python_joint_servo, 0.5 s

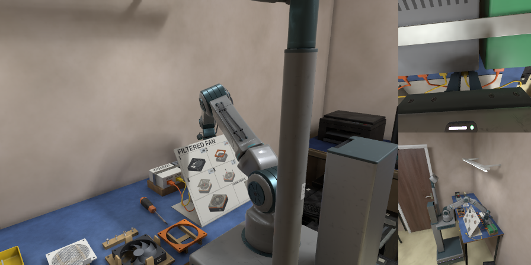R joints 13 54 -24 73 16 66 -36, 584 -275 67, -17 1 -98, -2 -100 -1, 15. Torso joints 558. Base. Camera -327 590 612, 73 -62 -28, -66 -75 -3
arm.servo_j([0.224, 0.939, -0.413, 1.282, 0.281, 1.145, -0.628])
arm.gripper.move(0.015)
torso.move(0.558)
base.move(0.000, 0.000, 0.000)

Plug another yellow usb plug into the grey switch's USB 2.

arm.servo_j([0.233, 0.957, -0.400, 1.236, 0.301, 1.128, -0.623])
arm.gripper.move(0.000)
base.move(0.000, 0.000, 0.001)
